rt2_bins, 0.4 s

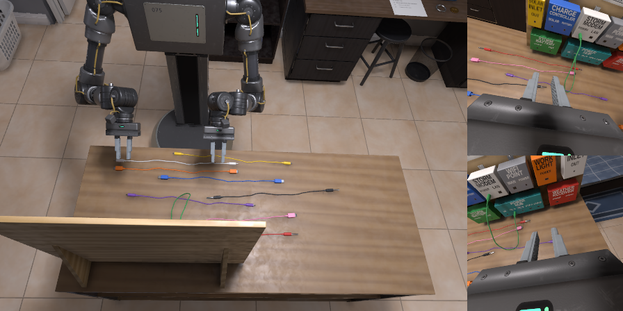R 571 -170 227, 82 0 -57, 0 -100 0, 26. L 571 171 227, 82 0 -57, 0 -100 0, 26. Base. Camera 1087 162 1261, -46 6 -89, -1 100 7

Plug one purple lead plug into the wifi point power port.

0 128 128 128 128 128 128 195 128 128 128 128 128 128 195 125 128 128
